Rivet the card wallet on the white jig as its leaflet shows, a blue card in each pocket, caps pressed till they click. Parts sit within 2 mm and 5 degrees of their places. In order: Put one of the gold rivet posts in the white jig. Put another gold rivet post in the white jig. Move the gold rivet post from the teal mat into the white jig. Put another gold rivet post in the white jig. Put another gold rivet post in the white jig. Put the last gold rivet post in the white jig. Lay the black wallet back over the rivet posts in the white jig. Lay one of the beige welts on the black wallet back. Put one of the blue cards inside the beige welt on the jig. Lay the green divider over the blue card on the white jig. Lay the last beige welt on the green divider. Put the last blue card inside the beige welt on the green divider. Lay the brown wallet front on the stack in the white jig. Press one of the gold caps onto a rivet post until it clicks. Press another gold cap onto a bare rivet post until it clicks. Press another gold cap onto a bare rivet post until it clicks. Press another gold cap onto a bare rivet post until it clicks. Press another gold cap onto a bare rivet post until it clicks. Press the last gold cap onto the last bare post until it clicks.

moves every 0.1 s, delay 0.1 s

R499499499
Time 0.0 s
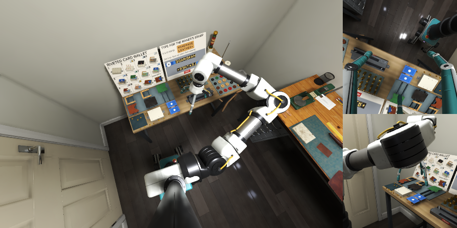C569 R536684347500600500405500470175t500404700i583548700m417548700e616626312

Rt500512505i495498503m505497503
Rt500556515i474488510m524486510
Rt500602510i443472515m554468515
Rt500631485i432467511m564462511
Rt500614462i440470503m558466503
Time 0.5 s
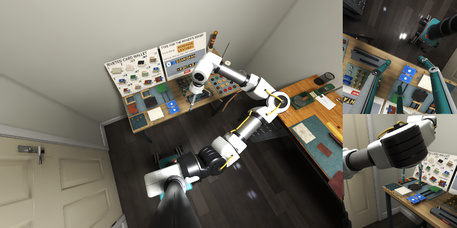C569 R536684347500600500405500470070t500484715i545530713m453527713e616626313

Rt500565467i466483498m532481498
Rt500524484i489495499m509494499
Ri498499499m502499499
Rt500481512i500498489m500502489
Rt500453520i503496465m499503465
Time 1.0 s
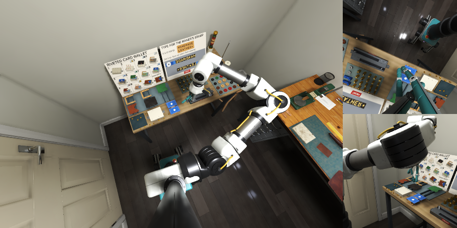C569 R536684347500600500405500470047t500572679i502509714m493502713e616626313

Rt500441519i509498441m493507441
Rt500452509i511500449m492508450
Ri509502470m492508474
Rt500489500i504504491m496505493
Rt500493500i503502494m497502494
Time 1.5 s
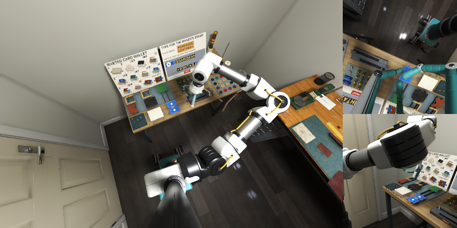C569 R536684347500600500405500470009t500506700i512506651m488507651e616626313

hold
R495501498500499500500
R489504498500497500500
R482507498500488500500
R476509498500475500500
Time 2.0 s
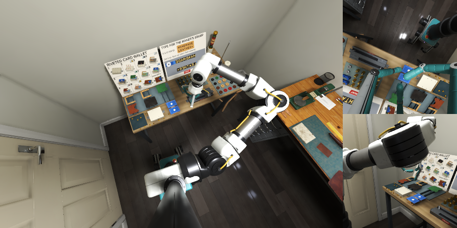C569 R534685347500600500405500468009t500500700i514508646m486508646e615625313

R473511497500465500500
R472512497501460500500
R472512497501459500500e484498514
R472511497500459500500
R472511497500459500500
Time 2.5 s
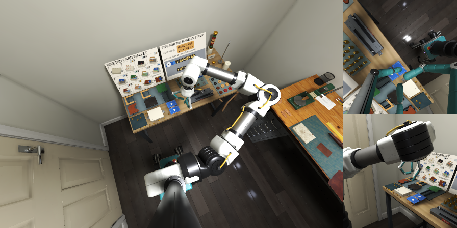C569 R523691347500600500436500424009t500500700i514508646m486508646e608624320

R473512498500459501500
R473512498500459501500
R473512498500458501500
R472512497500458500500e480502514
R472512497501459500500
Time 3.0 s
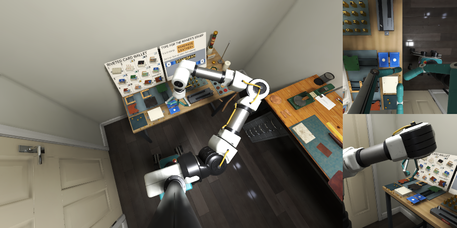C569 R511696346500600499494500400009t500500700i514508646m486508646e599625328

R472511497501459500500
R472511497500459501500
R472512498500459501500
R473512498500459500500
R473512498500459500500e477507512
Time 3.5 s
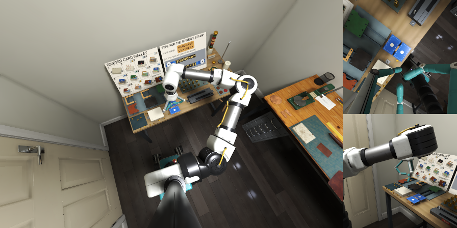C569 R499702346500600500554500416009t500500700i514508646m486508646e588626334

R472512497500458500500e477505511
R472512497500459501500
R472512497501459501500
R473512498501459501500
R473512498500458500500
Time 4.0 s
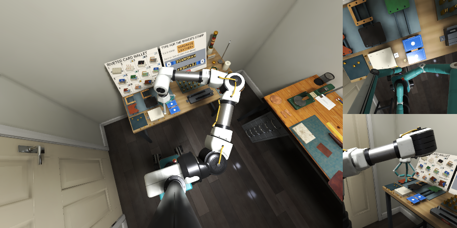C569 R487708345500600500593500464009t500500700i514508646m486508646e577629340

R473512497500458500500
R472512498500459500500
R472512497500459501500e478508506
R472511498500459501500
R473511497500459501500
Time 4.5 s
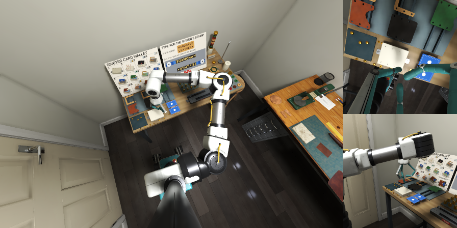C569 R476714345500600499596500527009t500500700i514508646m486508646e565634344

R473512498501459501500
R472512498501459500500
R472512497501458500500
R472512497500458500500
R473512498500459501500
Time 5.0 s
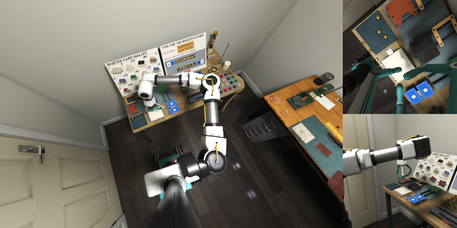C569 R464720345501600500562500579009t500500700i514508646m486508646e553638346

R473512498500459501500
R474513498500459501500
R476515498501462500500
R479518498501467500500
R485518498500477500500
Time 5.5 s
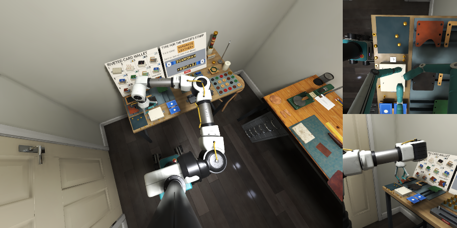C569 R453725345500600500511500599009t500500700i514508646m486508646e542644347

R491515498e492507500
R497510499
R499504499
hold
hold
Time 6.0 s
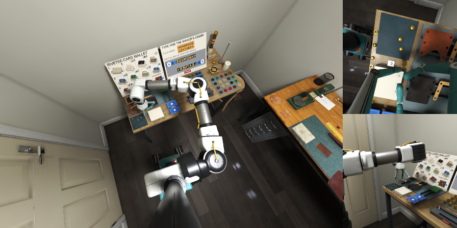C569 R450731344500600499490501600009t500500700i514508646m486508646e538646346

hold
hold
R499499498
R499498498
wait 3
R499503499
R499508500
R500513500
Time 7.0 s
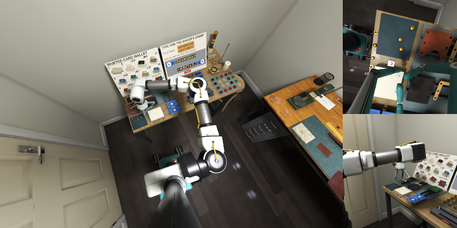C569 R450731344500600499491501600009t500500700i514508646m486508646e538646347

R500514500
R500512499
R499508499
R498504501
R497501505
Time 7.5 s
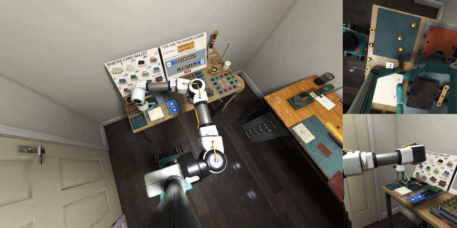C569 R450737344500600499491501600009t500500700i514508646m486508646e538649347

R496500507
R496499507
R496499507
R496499506
hold
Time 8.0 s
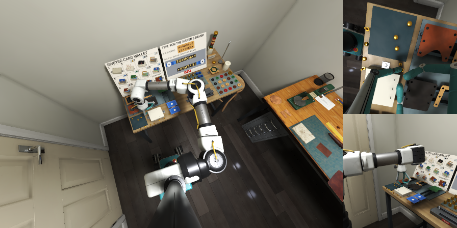C569 R449737347500600499491501600009t500500700i514508646m486508646e536650346

R499499500
hold
hold
hold
R500499498501507500500
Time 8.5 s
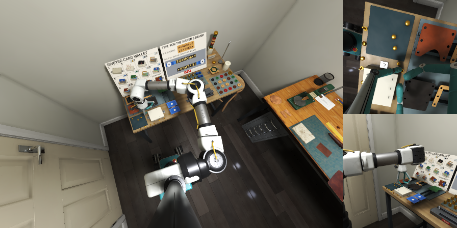C569 R448737348500600499491501600009t500500700i514508646m486508646e536650346

R500499498501515500500
R500499499500520500500
R500499500500519500500
R500499501500513500500
R499499502
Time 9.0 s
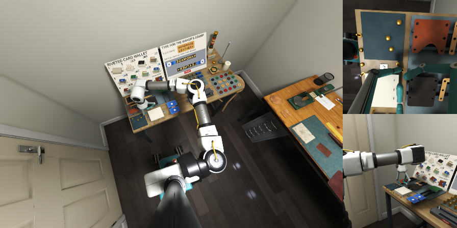C569 R448737348500600500510500599009t500500700i514508646m486508646e536650346

R499499504
R499499503500501500500
hold
R499499498
hold
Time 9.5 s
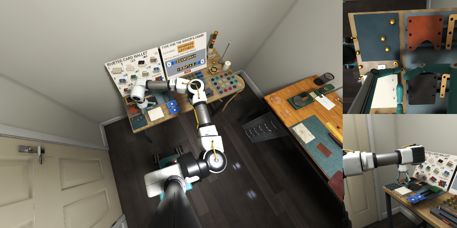C569 R448737350500600500516500599009t500500700i514508646m486508646e536650346

hold
hold
R500494499
R500488499
R500480499
R499476498
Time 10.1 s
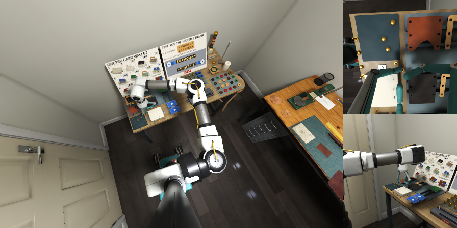C569 R448736349500600500516500599009t500500700i514508646m486508646e536649346

R499476499
R499479499
R500484499
R500488499
hold
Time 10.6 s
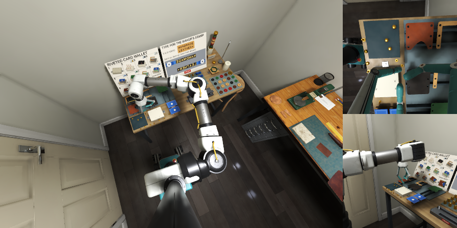C569 R448727349500600500516500599009t500500700i514508646m486508646e537645346

R499496499
hold
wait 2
Rt500499500i500500501m500500501
Rt500486504i505503515m495503515
Rt500455509i524514541m476514541
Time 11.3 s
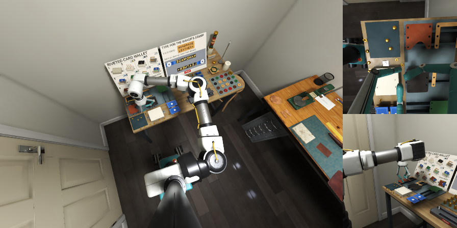C569 R448725349500600500516500599009t500500700i514508646m486508646e537644346

Rt500430505i551530550m449530550
Rt500437499i560535534m440535534
Rt500449491
Ri519511500m481510500
Rm495502500
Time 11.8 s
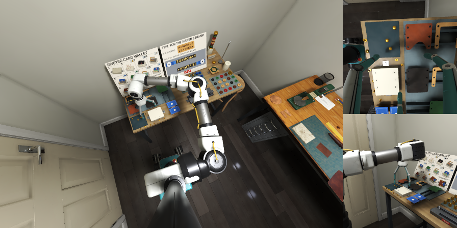C569 R448725349500600500516500599164t500418704i579546700m421546700e537644346

hold
R500499498501500500500t500503500i497498500m504498500
R502500497504500501500t500508500i492495500m509495500
R504501495507500503500t500512500i489494500m510494500
R505503494511500505500t500511500i489494500m510494500
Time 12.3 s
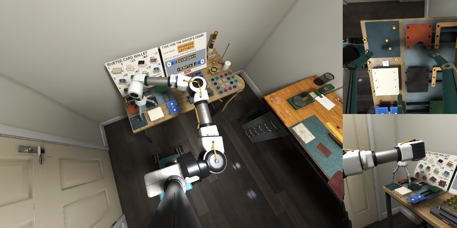C569 R448725349500600501516499599170t500408700i580546699m421545700e537644346

R505504494514500506500t500511500i489494500m510494500
R504505494515501506500t500511500i489494500m510494500
R503505495515501506500t500511500i489494500m510494500e511490500
R502505496513500506500t500511500i489494500m511494500e505491499
R500504497510500505500t500511500i489493500m510494500
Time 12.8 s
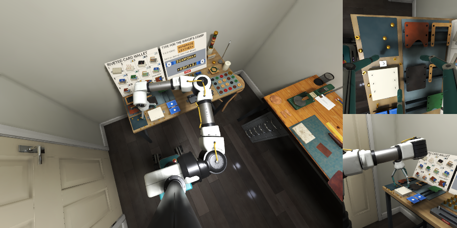C569 R450727349491597521518481596131t500427700i561536699m438536700e543640346

R500503499t500511500i489493500m511494500
R499501499t500511500i489494500m511494500
R499500499501500500500t500511500i489494500m511494500
Rt500512500i489494500m511494500
Rt500512500i490494500m510494500
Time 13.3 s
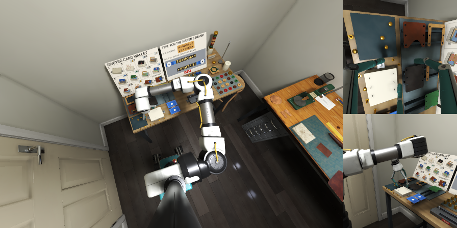C569 R450728349487595530519473594092t500445700i544526699m455526699e543638346

Rt500512500i490494500m510494500
Rt500512500i490494500m510494500
Rt500512500i490494500m510494500
Rt500512500i490494500m511494500
Rt500513500i490494500m511494500
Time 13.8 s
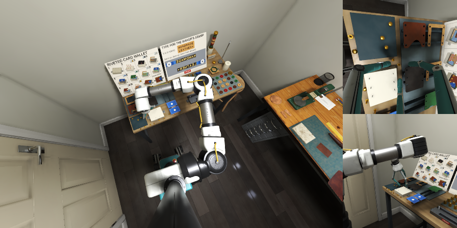C569 R450728349487595530519473594055t500465700i528516699m471517700e543638346

Rt500513500i490494500m511494500
Rt500513500i490494500m511494500
Rt500508500i494497500m506497500
Rt500508497i491495497m509495497
Rt500502500i499499500m501499500
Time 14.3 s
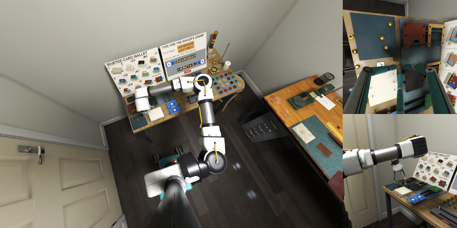C569 R450728349487595530519473594018t500485700i513508699m487508700e543638346

Rt500503499i498498499m503498499
Rt500511497i487492495m513492495
Rt500501501i499500501m501499501
Rt500504499i495497499m505497499
Rt500496502i504503503m496503503
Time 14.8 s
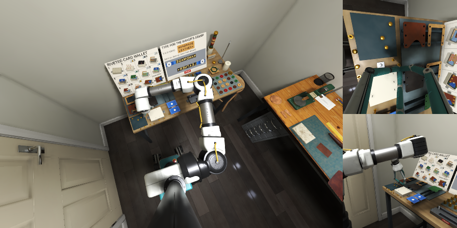C569 R450729349487595530519473594000t500493698i505503697m495503697e543638346

hold
Rm497502501
hold
R499503500
R499508502
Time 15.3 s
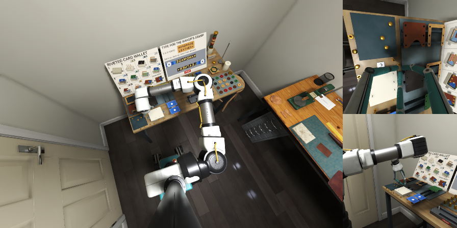C569 R450728349487595530519473594008t500489700i509505700m491505699e543638346

R498514503
R497518505
R497516504
R497513503
R498507501
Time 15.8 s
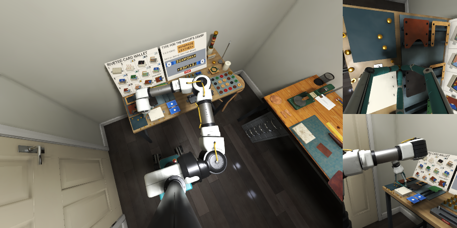C569 R449735351487595530519473594008t500489700i509505700m491505699e542642346

hold
hold
hold
Rt500504500i496498500m503498500
Rt500505500i495497500m504498500
Rt500505500
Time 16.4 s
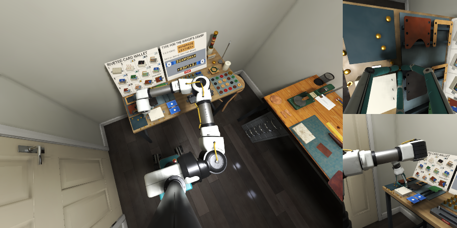C569 R449737351487595530519473594008t500489700i509505700m491505699e542643347

Rt500501500i498499499m501499500
Rt500504498i494496497m505497498
hold
hold
hold
R501492497i495497498m505497498
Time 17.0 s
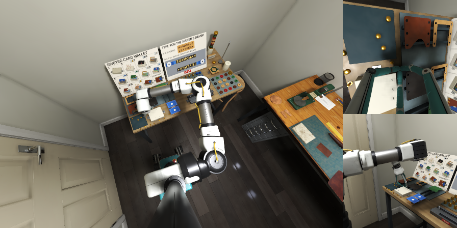C569 R449737351487595530519473594001t500493699i506504700m494504699e542643347

R501485495499501500500
R501481494496505500500
R501481494492511500500
R501483496489515499500
R502483497487517499500
